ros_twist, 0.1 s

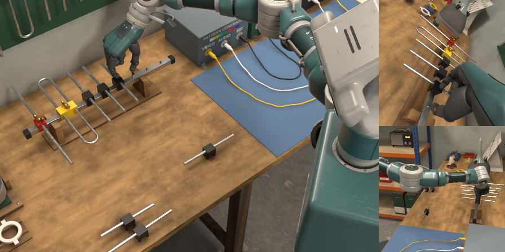R 619 -385 105, 3 2 -100, 60 80 3, 19, tips 15 22 124, 15 69 125, 6 43 74, -10 41 65, -22 40 58. Base. Camera 145 559 1086, 19 -63 -76, -96 -30 0

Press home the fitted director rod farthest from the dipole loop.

twist: {linear: {x: -0.003, y: -0.001, z: -0.021}, angular: {x: 0.00, y: 0.00, z: 0.00}}
gripper: {position: 0.021}
thumb: {thumb_x: 0.000, thumb_y: 0.000, thumb_z: 0.000}
index: {index_x: -0.011, index_y: 0.003, index_z: -0.001}
middle: {middle_x: 0.000, middle_y: 0.000, middle_z: 0.000}
ring: {ring_x: 0.000, ring_y: -0.011, ring_z: 0.008}
little: {little_x: 0.000, little_y: 0.000, little_z: 0.000}
cmd_vel: {linear: {x: 0.000, y: 0.000}, angular: {z: 0.00}}
